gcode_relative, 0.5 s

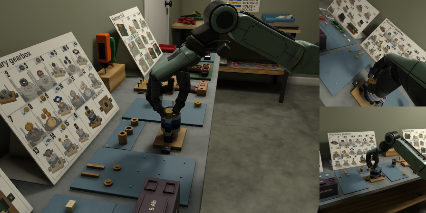R 584 -27 106, 0 1 -100, 99 -16 -1, 15, tips 17 38 148, 31 72 150, 8 73 150, -13 49 74. Camera 753 659 437, -19 -89 -42, -98 21 0

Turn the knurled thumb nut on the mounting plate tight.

G91 G1 X0.9 Y0.7 Z0.2 A-0.1 B-0.1 C-25.1 S0.7
M100 (thumb) 2.1 5.5 -2.1
M100 (index) -1.1 -2.4 -1.1
M100 (middle) 0.3 -1.7 -0.9
M100 (ring) 0.0 1.0 -0.8
